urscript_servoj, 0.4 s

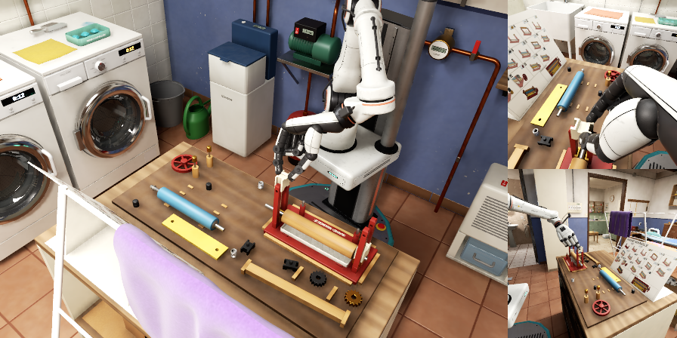R joints -44 2 103 -77 95 117, 560 218 211, 50 8 -86, 19 -98 1, 7, tips 21 47 176, 22 85 178, 10 64 89, -15 61 80, -31 60 72. Torso joints 385. Base. Camera 1182 786 909, -51 -57 -64, -76 65 2
servoj([-0.7763, 0.0419, 1.8014, -1.3429, 1.6610, 2.0377])
rq_move(242)
set_thumb([0.021, 0.047, 0.176])
set_index([0.022, 0.085, 0.178])
set_middle([0.010, 0.064, 0.089])
set_ring([-0.015, 0.061, 0.080])
set_little([-0.031, 0.060, 0.072])
set_torso([0.385])
set_base([0.000, 0.000, 0.0000])

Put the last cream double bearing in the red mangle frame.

servoj([-0.7781, 0.0692, 1.8798, -1.3231, 1.5717, 2.1565])
rq_move(255)
set_thumb([0.022, 0.063, 0.171])
set_index([0.025, 0.070, 0.173])
set_middle([0.009, 0.064, 0.088])
set_ring([-0.015, 0.060, 0.080])
